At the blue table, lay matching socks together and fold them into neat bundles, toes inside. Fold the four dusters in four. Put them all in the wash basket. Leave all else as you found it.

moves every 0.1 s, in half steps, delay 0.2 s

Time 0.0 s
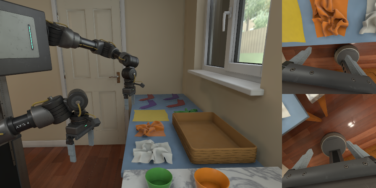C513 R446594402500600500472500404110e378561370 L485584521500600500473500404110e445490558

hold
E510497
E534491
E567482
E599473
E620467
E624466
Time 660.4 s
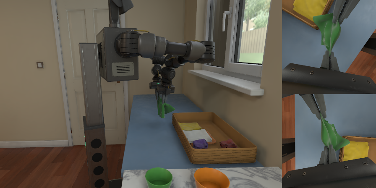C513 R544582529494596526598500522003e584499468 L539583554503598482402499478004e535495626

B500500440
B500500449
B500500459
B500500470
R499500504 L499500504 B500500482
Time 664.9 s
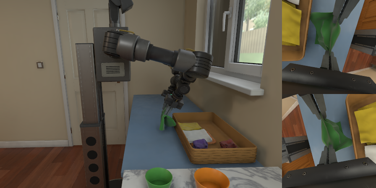C513 R545595511459587527590543501003e567511436 L545595536459589482409458499004e559506602

R546504501500500490500 L546506501501500492500
R547506499500502490500 L548506502502500488500
R547508499500502486500 L548506502500500486500
R542508501500500486500 L543506499500500486500
R536506502500500488500 L535506499500500488500
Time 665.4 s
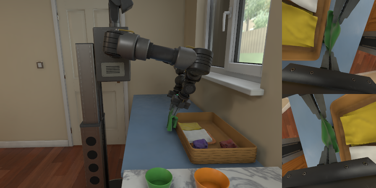C513 R558597511468591527594534500003e568509437 L557596536467593482406467499004e560504600

R526504500499500492500 L524504500499500492500
R516502499501500494500 L518502501499500494500
R508500499
L502500500
hold
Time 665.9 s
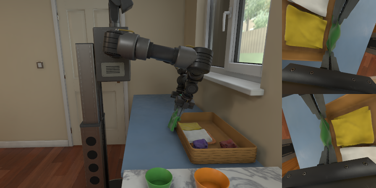C513 R564598511474593527596527501003e568508438 L564598536474595482404473500004e560504599

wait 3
L500500500
R500500500
hold
hold
R510502500498500498500 L510502500500500498500
R522504499499500496500 L522504501501500496500
R535506499499500494500 L534506501501500494500
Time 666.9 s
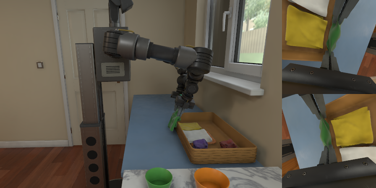C513 R564598511474593527596527501003e569508438 L564598536474595482404473499004e560504599

R542508501501500494500 L542508501501500492500
R551512500501500492500 L551510500499500492500
R553514500500500490500 L555512501500500490500
R553516500500500490500e504494523 L555516501500500490500
R553518500499500492500e501498520 L553520500501500492500
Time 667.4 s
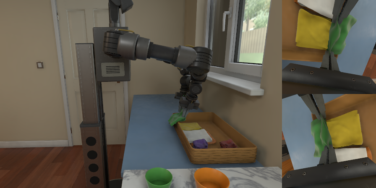C513 R574600511479594527598522501003e569508441 L574600536479596482402479499004e561504595

R548524502499500494500e498508524 L547526499501500494500
R542532501499502494500e496516524 L544532501501500492500
R540538500501502494500 L540536500499500492500
R538538500501500494500 L538536500499500494500
R533536499499500494500 L533534499
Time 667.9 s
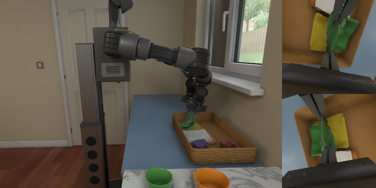C513 R587606512485595527599516501003e569510448 L587607537485597482401485499004e561508587

R526530500 L526530500501500496500
R520522499 L520522501
R514514500500500498500 L512514500501500496500
L508506501
L502502500
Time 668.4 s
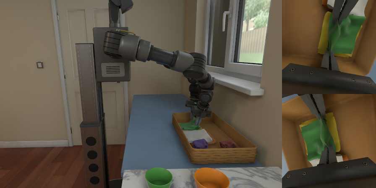C513 R595615512488596527599513501003e567515454 L594614537488598482401488500004e560513580

R500500500
hold
hold
hold
Re495514495
Re491528494
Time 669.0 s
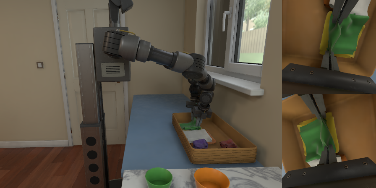C513 R595615512488596527599512501003e567515454 L595615537489598482401488500004e560513580

Re488536496
Re486538496
Re484538498
R500500500e484536501
Re483534505
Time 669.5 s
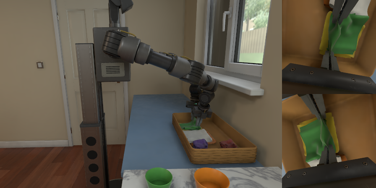C513 R595615512488596527599512501003e564523453 L595615537489598482401488500004e560513580

Re485532508
Re485530508
Re483530507
Re483530507
Re483528507
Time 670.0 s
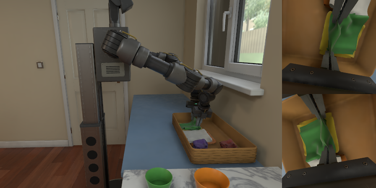C513 R595615512488596527599512501003e560532455 L595615537489598482401488500004e560513580

Re482528509
Re478532513
Re480530513
Re482524511
Re482524511
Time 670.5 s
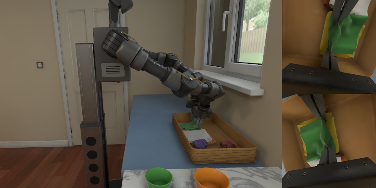C513 R595615512488596527599512501003e556539458 L595615537489598482401488500004e560513580

Re480524513
Re480524513
Re479524515
Re477524515
Re477524519
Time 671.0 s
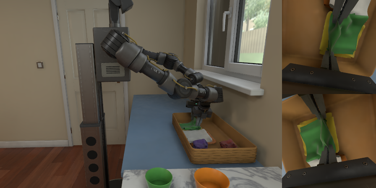C513 R595615512488595527599513501003e551544461 L595615537489598482401488500004e560513580

Re475524520
Re472526522
R502498500 L500498500500498500500
R504498501500496500500 L500496500500496502500
R510494502500492502500 L502494500499492504500
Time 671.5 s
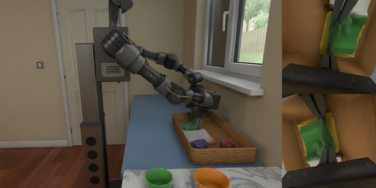C513 R595615512488595527599513501003e546550466 L595615537489598482401488499004e560513580

R512490502499490504500 L504492501499490504500
R514488502499488504500 L506490503499488504500
R517490505499486504500 L506490503499488504500
R519492505499486504500e529456509 L504494503499486506500
R519496505499484506500e528450513 L504496503499484506500
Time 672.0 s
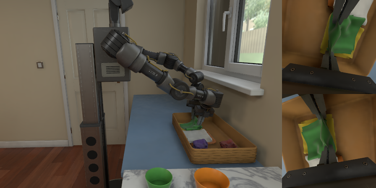C513 R598613512482595525598516510003e552541467 L596613537487597480402485490004e560513580

R519502505499484504500 L506502503499482504500
R519504505500484502500 L506506503499482504500
R517508505498486500500 L504508503499486504500
R514508502498488500500 L502508500500490502500
R508510501 L502508500500492500500
